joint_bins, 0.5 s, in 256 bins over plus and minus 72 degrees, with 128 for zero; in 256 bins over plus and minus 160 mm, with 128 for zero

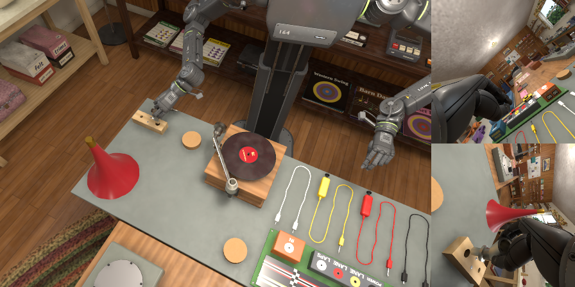R joints -37 37 11 124 -16 -66 29, 317 -472 135, -8 -58 -81, 96 -25 9, 28, tips 13 18 104, 20 57 105, 4 59 105, -8 35 47, -18 35 43. L joints 56 80 -103 125 -50 -41 122, 461 262 229, 59 -16 -79, -76 20 -61, 0, tips 13 -36 102, 21 -41 105, 5 -40 105, -8 -35 51, -18 -34 46. Torso joints 849. Base. Camera 934 -159 989, -52 -7 -85, -18 98 3

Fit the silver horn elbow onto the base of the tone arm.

143 140 117 130 139 131 115 41 128 128 128 128 128 128 128 128 128 128 128 128 128 128 128 128 128 128 128 128 128 128 0 128 128 128 128 128 128 128 128 128 128 128 128 128 128 128 128 128 128 128
